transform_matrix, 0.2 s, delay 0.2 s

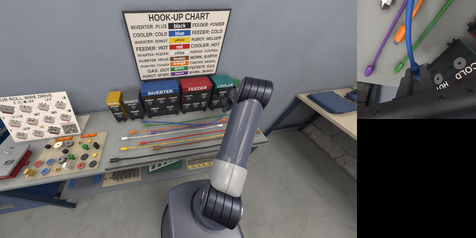R 631 -324 90, 39 -21 -89, 58 81 6, 15. Base. Head -8 48. Camera 20 141 718, 66 -9 -74, -14 -99 0
matrix: -0.711 0.583 0.393 0.631 0.546 0.810 -0.214 -0.324 -0.443 0.062 -0.894 0.090; gripper: 0.015
base: 0.000 0.000 0.000
head: -0.140 0.837

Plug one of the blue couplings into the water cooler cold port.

matrix: -0.848 0.318 0.424 0.632 0.300 0.948 -0.111 -0.299 -0.437 0.033 -0.899 0.093; gripper: 0.000
